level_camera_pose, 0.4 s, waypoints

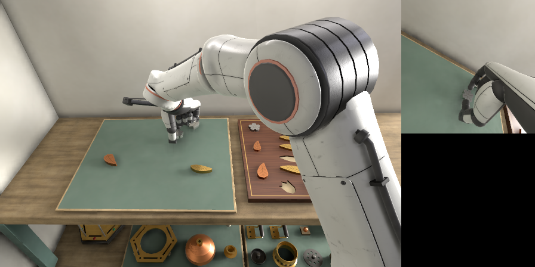R -101 569 675, -1 100 0, 18 0 98, 19, tips 24 37 155, 24 92 157, 9 61 93, -14 58 83, -30 58 75. Base. Camera 605, -2 65 76, 100 4 0
R475642419499600500518500598019t500500500i500500500m500500500r500500500l500500500 B500500500

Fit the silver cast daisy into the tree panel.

R484640419500600500518500598004t501517494i503484493m500503497r500503496l500501498
